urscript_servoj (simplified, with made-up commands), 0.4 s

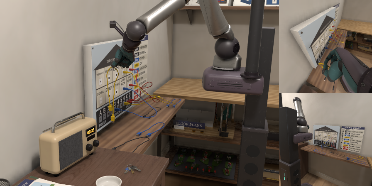R joints -57 39 -9 84 137 -69 -12, 522 310 395, 56 11 -82, 9 -99 -7, 0, tips 17 39 107, 19 52 108, 7 45 63, -10 43 56, -22 42 51. Torso joints 864. Base. Camera -43 1598 624, 31 -92 -24, -95 -33 1
servoj([-0.9926, 0.6723, -0.1539, 1.4726, 2.3871, -1.2098, -0.2126])
rq_move(255)
set_thumb([0.017, 0.039, 0.107])
set_index([0.019, 0.052, 0.108])
set_middle([0.007, 0.045, 0.063])
set_ring([-0.010, 0.043, 0.056])
set_little([-0.022, 0.042, 0.051])
set_torso([0.864])
set_base([0.000, 0.000, 0.0000])

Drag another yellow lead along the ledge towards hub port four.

servoj([-0.7811, 0.6835, -0.0475, 1.5002, 2.4878, -0.8405, -0.3410])
rq_move(254)
set_thumb([0.019, 0.047, 0.102])
set_index([0.021, 0.044, 0.104])
set_middle([0.007, 0.044, 0.063])
set_little([-0.021, 0.041, 0.052])
